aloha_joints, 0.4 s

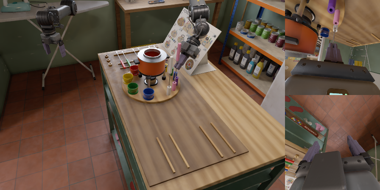R joints 25 -7 -14 79 1 -105 15, 554 -106 124, 0 0 -100, 0 -100 0, 94. L joints 64 74 -93 58 -22 37 63, 557 617 174, 62 -37 -69, 50 86 -1, 2. Torso joints 577. Base. Camera 1436 706 735, -72 -22 -65, -30 95 0
[1.109, 1.291, -1.618, 1.007, -0.378, 0.647, 1.095, 0.03, 0.438, -0.113, -0.245, 1.381, 0.014, -1.833, 0.257, 1.00, 0.577, 0.000, 0.000, 0.000]

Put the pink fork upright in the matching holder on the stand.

[1.022, 1.250, -1.599, 0.952, -0.288, 0.663, 1.108, 0.01, 0.438, -0.114, -0.245, 1.381, 0.014, -1.832, 0.257, 1.00, 0.577, 0.000, 0.000, 0.000]
